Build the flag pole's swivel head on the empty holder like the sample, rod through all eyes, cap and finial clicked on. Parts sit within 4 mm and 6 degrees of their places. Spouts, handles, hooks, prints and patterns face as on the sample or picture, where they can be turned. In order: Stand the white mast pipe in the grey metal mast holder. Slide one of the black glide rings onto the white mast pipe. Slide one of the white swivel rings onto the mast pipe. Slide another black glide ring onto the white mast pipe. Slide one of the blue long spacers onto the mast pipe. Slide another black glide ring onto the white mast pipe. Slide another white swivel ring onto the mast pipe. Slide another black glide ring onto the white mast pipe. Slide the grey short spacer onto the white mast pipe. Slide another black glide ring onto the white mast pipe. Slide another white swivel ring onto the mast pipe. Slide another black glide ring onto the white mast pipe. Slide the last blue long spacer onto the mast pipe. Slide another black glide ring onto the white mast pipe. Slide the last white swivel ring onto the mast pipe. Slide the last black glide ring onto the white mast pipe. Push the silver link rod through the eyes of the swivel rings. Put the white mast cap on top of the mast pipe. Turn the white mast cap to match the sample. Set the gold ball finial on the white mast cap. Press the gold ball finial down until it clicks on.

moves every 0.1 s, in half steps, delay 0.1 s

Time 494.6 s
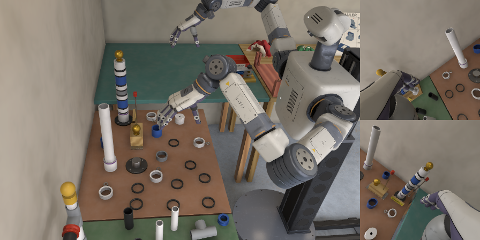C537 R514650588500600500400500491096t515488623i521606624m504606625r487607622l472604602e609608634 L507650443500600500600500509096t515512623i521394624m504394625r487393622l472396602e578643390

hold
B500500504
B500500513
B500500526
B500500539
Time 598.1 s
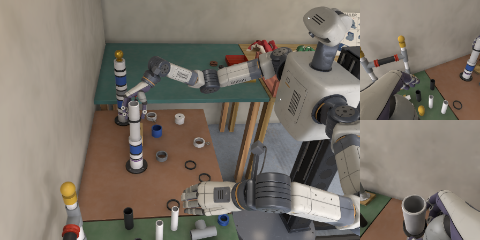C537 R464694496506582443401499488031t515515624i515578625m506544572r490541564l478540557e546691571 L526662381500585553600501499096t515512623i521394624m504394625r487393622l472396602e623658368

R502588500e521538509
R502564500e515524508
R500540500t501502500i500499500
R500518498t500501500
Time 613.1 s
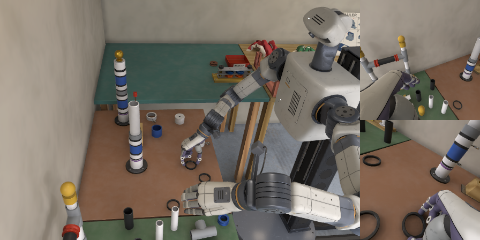C537 R524750499504597476402499480031t516515624i515577626m506544571r490540564l479539557e579720591 L526662381500585553600501499096t515512623i521394624m504394625r487393622l472396602e622658368

hold
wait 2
R498482500
R494460499t499503500
R484428498500498500500
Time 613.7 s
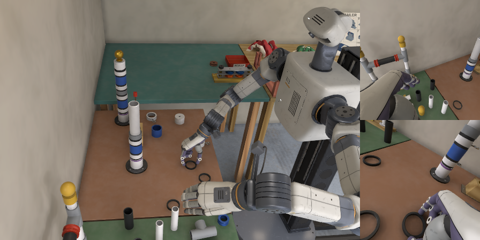C537 R524748499504597476402499481030t516515624i515577626m506544571r490541563l479539557e578720590 L526662381500585553600501499096t515512623i521394624m504394625r487393622l472396602e622658368

R473406495
R459394497m500500501r500500501e439460480
R453390496t501502500l500500501
R449388497500498500500
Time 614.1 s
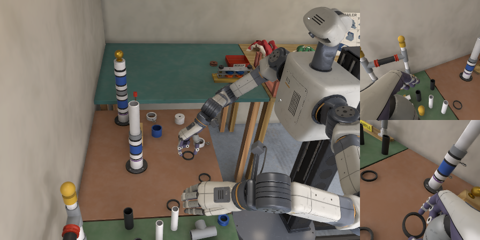C537 R518730498504597476402499480030t515515624i515577626m506544571r490541563l479539557e567713587 L526662381500585553600501499096t515512623i521394624m504394625r487393622l472396602e623658368

R449388497
R449388497i500498499
R451388496
R453386498500498500500
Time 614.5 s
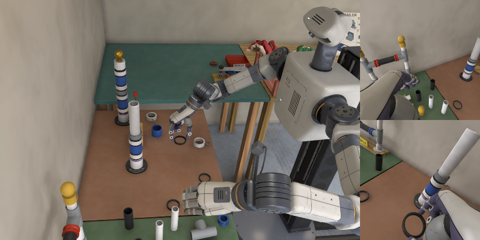C537 R508708498504597476402499479031t515514624i515577625m506544571r490541564l479539558e555703580 L526662381500585553600501499096t515512623i521394624m504394625r487393622l472396602e623658368

R453386498
R451388498
R449390497500498500500e452418470
R443394497
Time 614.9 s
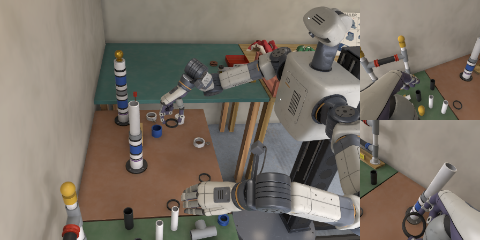C537 R498685497505597476402499478031t515514624i515577625m506544571r490541564l479539558e545688573 L526662381500585553600501499096t515512623i521394624m504394625r487393622l472396602e623658368

R435396498
R421410496500498500500
R409426496500498502500
R396454493500498502500
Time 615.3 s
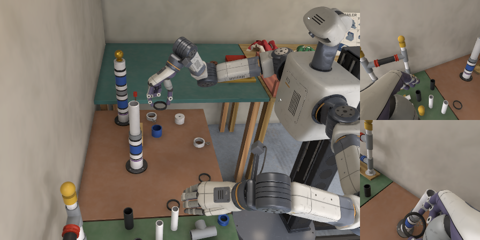C537 R484666497506597477403500476031t515514624i515577625m506544571r490541564l479539558e538671566 L526662381500585553600501499096t515512623i521394624m504394625r487393622l472396602e623658368

R397480495
R417504497
R443516499498500502500
R472516500
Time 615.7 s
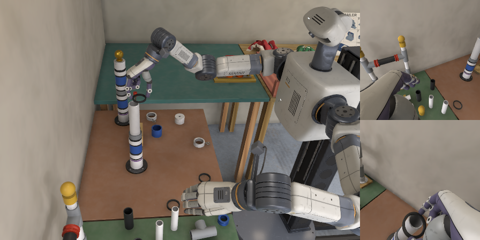C537 R466662496506597477403500475031t515514624i515577625m506544571r490541564l479539558e537663559 L526662381500585553600501499096t515512623i521394624m504394625r487393622l472396602e623658368

R490508499
hold
hold
hold
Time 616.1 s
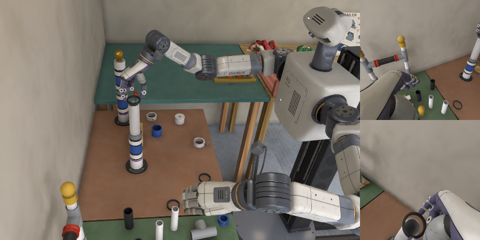C537 R464663495505597476403499475031t515514624i515577625m506544571r490541564l479539558e537663559 L526662381500585553600501499096t515512623i521394624m504394625r487393622l472396602e623658368

R500512502
R498520502
R498524502
R500520500
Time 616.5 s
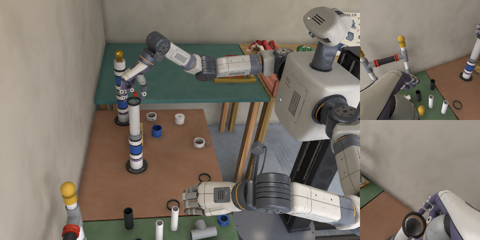C537 R464666496505597476403499475031t515514624i515577625m506544571r490541564l479539558e537665560 L526662381500585553600501499096t515512623i521394624m504394625r487393622l472396602e623658368

R500518500498500500500
R500518500494500499500
R499516504483500496500
R499514506475500493500
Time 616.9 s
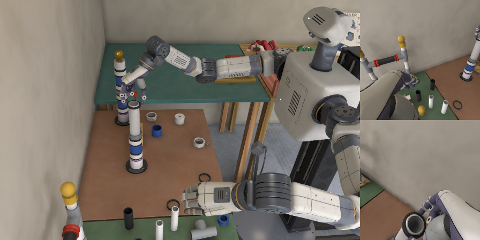C537 R464670495506596472403499475031t515514624i515577625m506544571r490541564l479539558e538669561 L526662381500585553600501499096t515512623i521394624m504394625r487393622l472396602e623658368

R499514506466500490500
R499518506464500491500
R497534506467500492500
R499554506473500493500
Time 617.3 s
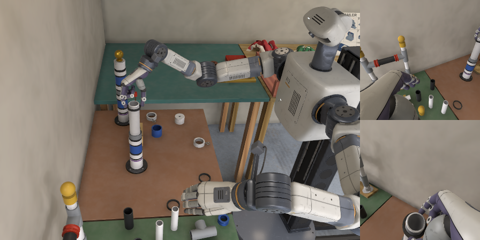C537 R464672496511588453403499475031t515514624i515577625m506544571r490541564l479539558e540678565 L526662381500585553600501499096t515512623i521394624m504394625r487393622l472396602e623658368

R500582502483500494500
R500604500
R500606498
R500594500
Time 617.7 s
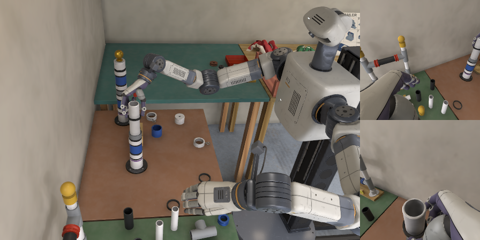C537 R464692496514582444403500475031t515514624i515577625m506544571r490541564l479539558e545690567 L526662381500585553600501499096t515512623i521394624m504394625r487393622l472396602e623658368

R500568500
R500544500t499502500
R500520500t500501500i500499500
Rt500499500i500501500
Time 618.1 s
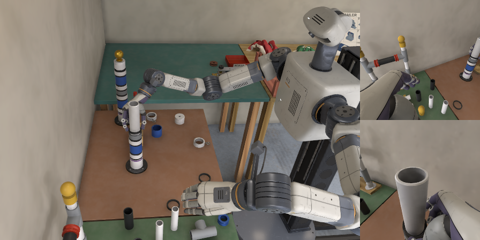C537 R464702496514582444403500475031t515514624i515577625m506544571r490541564l479539558e547694567 L526662381500585553600501499096t515512623i521394624m504394625r487393622l472396602e623658368

Rt500497500i500504500
Rt500497500
Ri500503500
Rt500499500m500500501r500500501l500500501
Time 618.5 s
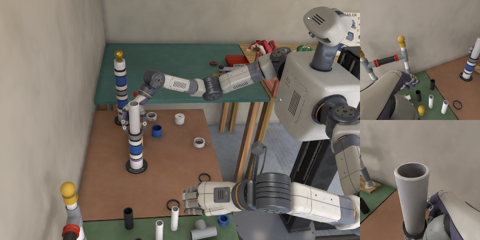C537 R464702496514582445403500475036t515512624i515581625m506544571r490541564l479539558e547695567 L526662381500585553600501499096t515512623i521394624m504394625r487393622l472396602e623658368

Rm500500502r500500502
Rm500500502l500500501
Rl500500501
Rm500500501
hold
R500496502498504500500t500498500i501504500e501500510
R503492508498508500500r500499500
R509488521498518500500t500498500i500503500
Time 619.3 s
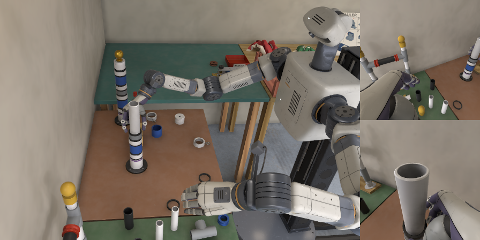C537 R464701496513582444403499477038t515510624i515583625m506544574r490541566l478539559e548695568 L526662381500585553600501499096t515512623i521394624m504394625r487393622l472396602e623658368

R519486536496528501500
R537490550496536501500
R554498559496540501500
R568510560498540500500
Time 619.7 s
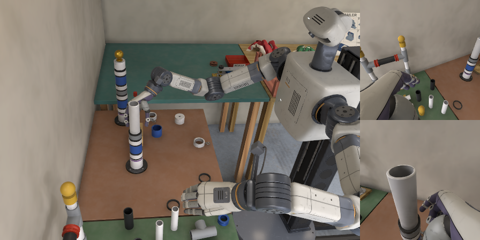C537 R470699506498580440400498501040t515509624i515585625m506544574r490540566l478539559e554702577 L526662381500585553600501499096t515512623i521394624m504394625r487393622l472396602e623658368

R580520558498540498500
R590530555498540498500
R597540550498540498500
R601548545498540500500
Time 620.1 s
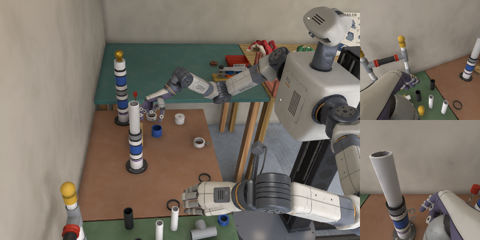C537 R486704517482579442404499529040t515509624i515585625m506544574r490540566l478539559e568714586 L526662381500585553600501499096t515512623i521394624m504394625r487393622l472396602e623658368

R602554541498542500500
R602558537498542500500e597552518
R599562533496540501500e601548513
R599564531496540501500e606544508
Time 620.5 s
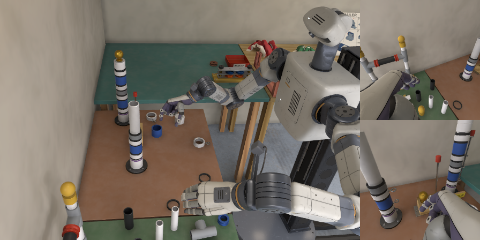C537 R503714524467578447414499552040t515509624i515585625m506544574r490540566l478539559e588725590 L526662381500585553600501499096t515512623i521394624m504394625r487393622l472396602e623658368

R599566529496540501500e611540500
R599566529498542502500e617532497
R598570527498542502500e620524494
R596570526498540502500e618516491
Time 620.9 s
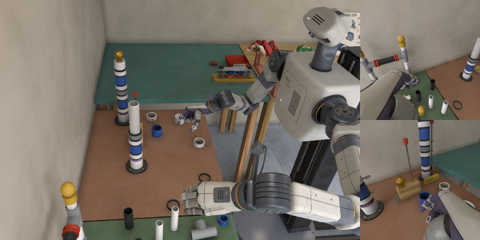C537 R522726531451576456432499574040t515509624i515585625m506544574r490540566l478539559e611731591 L526662381500585553600501499096t515512623i521394624m504394625r487393622l472396602e623658368

R590570523498538502500e609510488
R571560519498534502500e587504487
R548550512500526500500
R525532507500516500500
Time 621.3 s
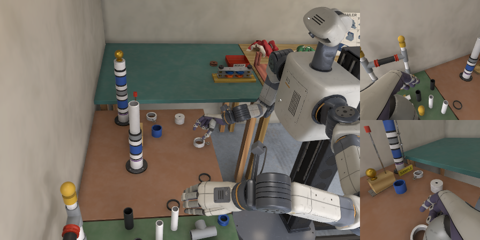C537 R539739536440574470454499589040t515509624i515585625m506544574r490540566l478539559e629733589 L526662381500585553600501499096t515512623i521394624m504394625r487393622l472396602e622658368

hold
R502504502
R500500500
hold
R500502498
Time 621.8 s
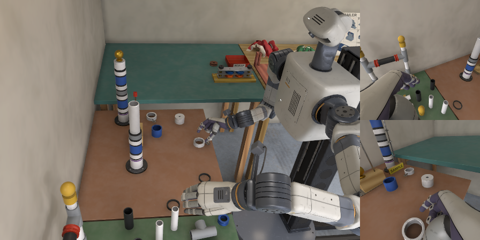C537 R540741536439574471457499590040t515509624i515585625m506544574r490540566l478539559e631733588 L526662381500585553600501499096t515512623i521394624m504394625r487393622l472396602e622658368

R494510497
R487518496502500500500
R485528496
R490532497
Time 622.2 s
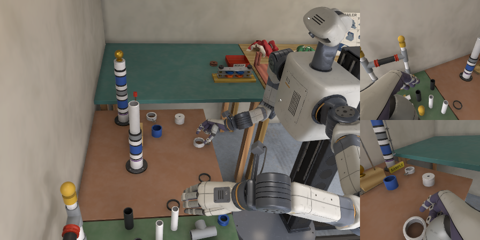C537 R538745536439574472457499590040t515509624i515585625m506544574r490540566l478539559e630733587 L526662381500585553600501499096t515512623i521394624m504394625r487393622l472396602e622658368

R496530499
R500522500
R502512500
hold
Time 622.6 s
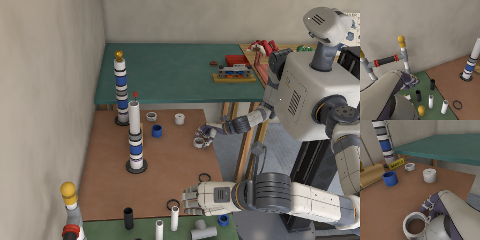C537 R538749535439574472457499590040t515509624i515585625m506544574r490540566l478539559e631733587 L526662381500585553600501499096t515512623i521394624m504394625r487393622l472396602e622658368

hold
Rt500505500i500494500
hold
Rt500505500
Rt500504500i500495500
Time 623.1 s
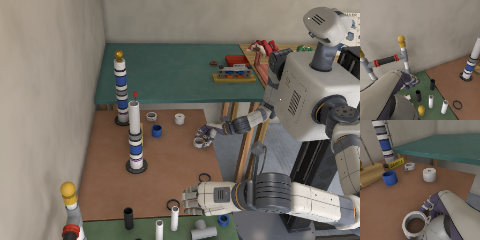C537 R538749535439574472457499590033t515513624i515580625m506544574r490540566l478539559e631733587 L526662381500585553600501499096t515512623i521394624m504394625r487393622l472396602e622658368

Ri500495500
Rt500501500i500498500
Rt501505500i501495500m500500498r500501499l501500499
Rt501507499i501494499m500500497r500500497l501500497
Rt501508499i501492499m500500497
Rt500508499m500500497r500500497
Rm500500497r500500497l500500498
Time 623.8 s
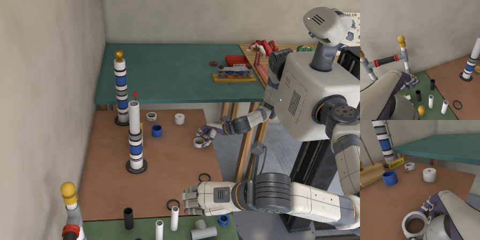C537 R538750535439574472457499590031t515515624i515578625m506544571r490540563l479539557e631733587 L526662381500585553600501499096t515512623i521394624m504394625r487393622l472396602e622658368

Rm500500497l500500498
Rm500500497r500500497l500501498
hold
R498492500500498498500m500500497r500501498l500501498
R496482501500492498500e486496514
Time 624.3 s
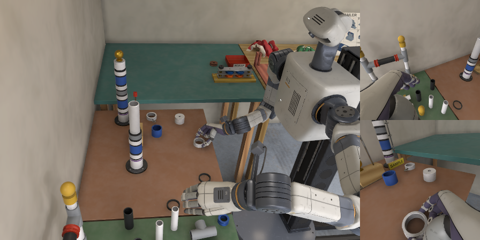C537 R537749535440575471456499590031t515515624i515578625m506544566r491540559l479540553e631733587 L526662381500585553600501499096t515512623i521394624m504394625r487393622l472396602e622658368

R485464496500484500500e473494524
R471444492500474500500m500501499r499501499l500501499e454492530
R454428486500466500500e435492529
R443418481500460500500e419488529
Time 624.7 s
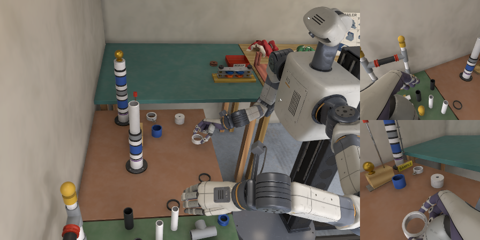C537 R533739533445575462443499582031t515515624i515578625m506544564r490541558l478541552e622732592 L526662381500585553600501499096t515512623i521394624m504394625r487393622l472396602e623658368

R439412480500458500500e406484524
R437408478500458500500e398478521
R439408478500460500500e397472517
R438406476498460500500e397466513
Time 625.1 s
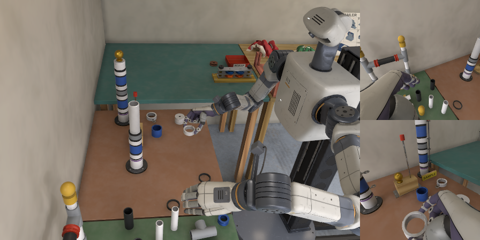C537 R521721528458575449422499563031t515515624i515578625m506545564r490541558l478541552e603728596 L526662381500585553600501499096t515512623i521394624m504394625r487393622l472396602e623658368

R442404475498460500500e396460510
R444400475498460500500e398454505
R448398474500458500500e399448501
R450398474500458500500e402444495
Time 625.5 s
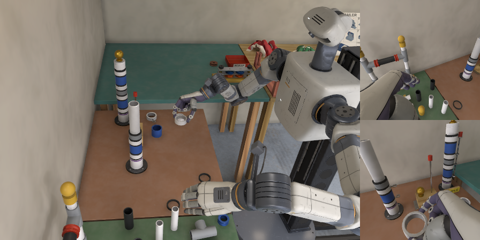C537 R510702523474575439408499539031t515515624i515578625m506545564r490541558l478541552e582719597 L526662381500585553600501499096t515512623i521394624m504394625r487393622l472396602e623658368

R452398474500458500500e406440490
R452400472498460500500t502508500r500501499
R450402470498460500500
R445406467498460500500
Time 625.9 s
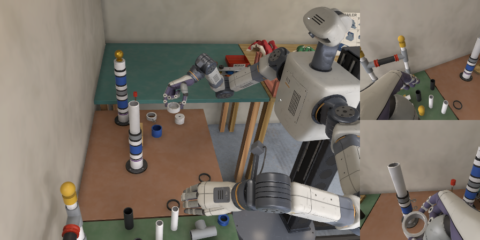C537 R501682517492575434401499511031t515515625i515578625m506545564r490542557l478541552e564706594 L526662381500585553600501499096t515512623i521394624m504394625r487393622l472396602e622658368

R441414463498460500500
R434424458498460500500
R423434454498460500500
R413448449498460500500
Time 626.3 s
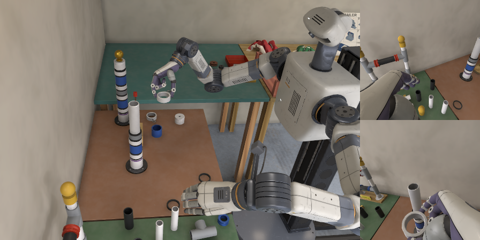C537 R488666509511574434401500483031t516515625i515578625m506545564r490542557l478541552e549691584 L526662381500585553600501499096t515512623i521394624m504394625r487393622l472396602e622658368

R409466449498462500500
R409482451500464500500
R413494455500466500500
R428504461500466502500
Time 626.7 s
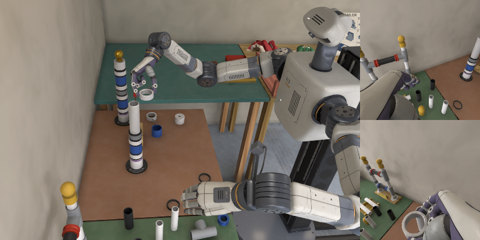C537 R469661499531573439411500455031t516515625i515578625m506545564r490542557l478541552e539674569 L526662381500585553600501499096t515512623i521394624m504394625r487393622l472396602e622658368

R444510469500468502500
R465512480502476502500t500507499
R485512490502484502500
R496508499502492502500
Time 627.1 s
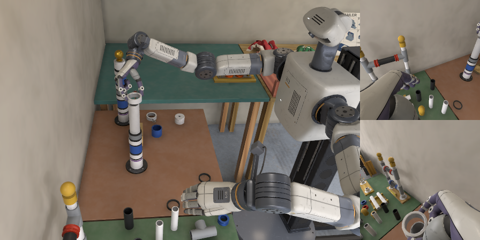C537 R464662495539574445419499442031t516515625i515578625m506545564r490542557l478541552e536659558 L526662380500585553600501499096t515512623i521394624m504394625r487393622l472396602e622658368

hold
hold
hold
R500504500
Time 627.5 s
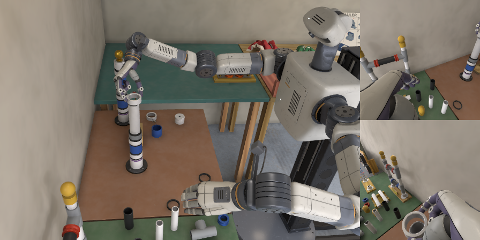C537 R464662495539575446420499441031t515515625i515578625m506545564r490542557l478541552e536658558 L526662381500585553600501499096t515512623i521394624m504394625r487393622l472396602e622658368

R498510502
R497518504
R497520504
R498520502
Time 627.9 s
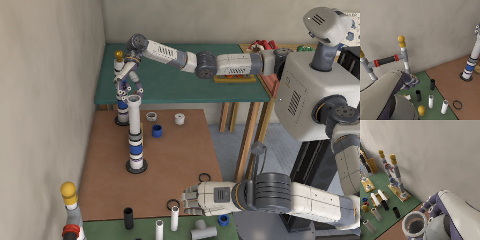C537 R463665496539575446420499441031t515515625i515578625m506545564r490542557l478541552e536660558 L526662381500585553600501499096t515512623i521394624m504394625r487393622l472396602e622658368

R500520500
R500526500
R500542500502502502500
R500560500505502505500
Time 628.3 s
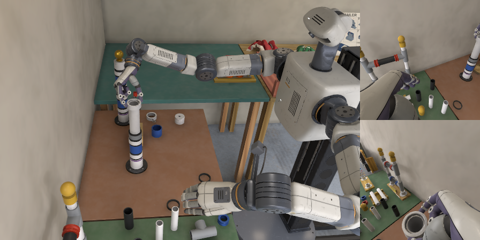C537 R463673496538575447419499441031t515515625i515578625m506545564r490542557l478541552e537664559 L526662381500585553600501499096t515512623i521394624m504394625r487393622l472396602e622658368

R502586500504500503500
R502602500
R500602498502500500500
R500588498
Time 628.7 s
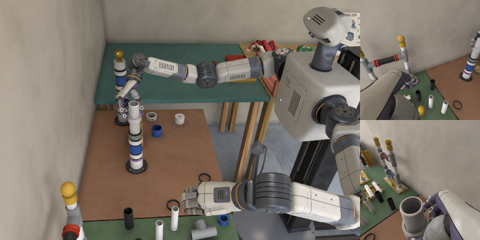C537 R463690496537577448419499441031t515515625i515578625m506545564r490542557l478541552e539675560 L526662381500585553600501499096t515512623i521394624m504394625r487393622l472396602e622658368

R502562500
R502538500t500506500i501494500
R500516500t500502500i500498500
R500506500t500499500i500501500
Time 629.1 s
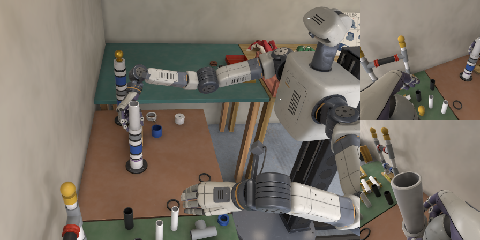C537 R463699496537577448419500441032t515514625i515578625m506545564r490542557l478541552e540679559 L526662381500585553600501499096t515512623i521394624m504394625r487393622l472396602e622658368

Rt500497500i500503500
Rt500496500i500504500
hold
Rm500499503r500500502l500499502
R500500500m500500506l500499504
Rm500499507r500498506
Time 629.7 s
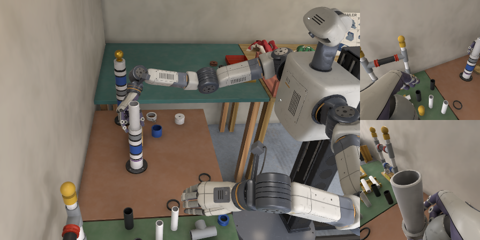C537 R463699496537577448419500441038t515510625i515583625m506544566r490542558l478541553e540679559 L526662381500585553600501499096t515512623i521394624m504394625r487393622l472396602e623658368

Rm500500506r500499504l500500503
Rt500501500m500500504r500501504
Rr500500502l500500502
Rr500500502
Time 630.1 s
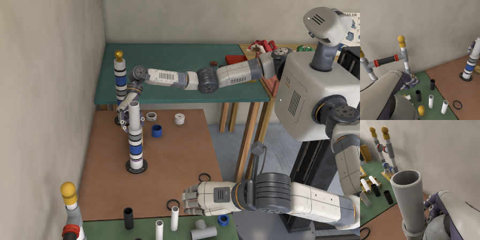C537 R463699496537577448419500441038t515510625i515583625m506544573r490542563l478541557e540679559 L526662381500585553600501499096t515512623i521394624m504394625r487393622l472396602e622658368

Rm500500501
R498494502500500502500t500498500i500502500r500500502l501500501
R493482509503500504500r500499501
R486460520505500505500r500499501l501499501
